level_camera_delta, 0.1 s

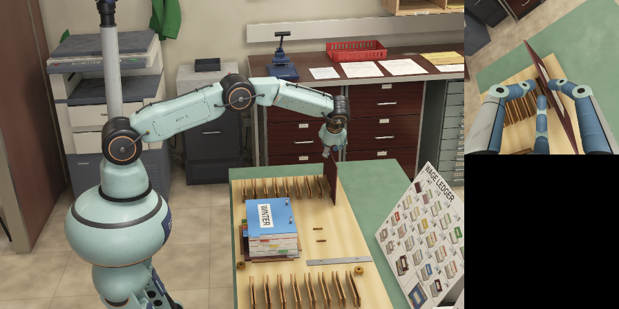R 306 871 1811, 0 82 58, 52 49 -70, 25, tips 0 -20 146, 18 10 147, -17 10 147. Base. Camera 1058, -2 44 90, 100 5 0

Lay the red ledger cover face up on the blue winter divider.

R501517501500500500499t500501500i500500500m501499500 B500500500
